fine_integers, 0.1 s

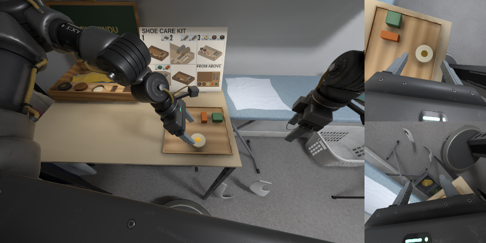R 430 -299 1022, 0 0 -100, -91 41 0, 70. L 387 30 996, 8 -53 -85, -99 -15 0, 84. Base. Head 10 52. Camera 124 14 1379, 61 11 -79, 18 -98 0
43039,-29917,102167,-17110,26330,-19,7020,38739,2972,99576,20549,-17727,5913,8414,0,0,0,1761,9071

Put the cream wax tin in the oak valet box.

43039,-29976,102149,-17107,26329,-4,7020,38859,2373,98462,20552,-17721,5914,8414,10,-1,1,1759,9066
